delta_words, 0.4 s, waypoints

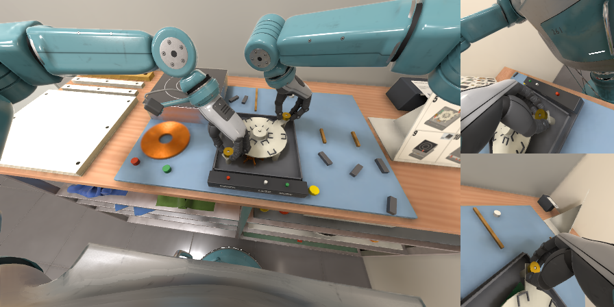R 170 315 361, 0 100 0, 99 0 11, 19, tips 15 30 124, 24 64 125, 6 64 125. L -5 313 225, 0 100 0, -88 -1 47, 18, tips 15 -29 124, 24 -62 126, 6 -63 124. Base. Camera 390, 0 82 57, 100 0 0

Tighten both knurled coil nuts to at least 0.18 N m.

R up 1 cw 31 open 4t500498500i500503500m500503500 L right 1 near 1 cw 31 open 4t500502500i500498500m500498500 B500500500
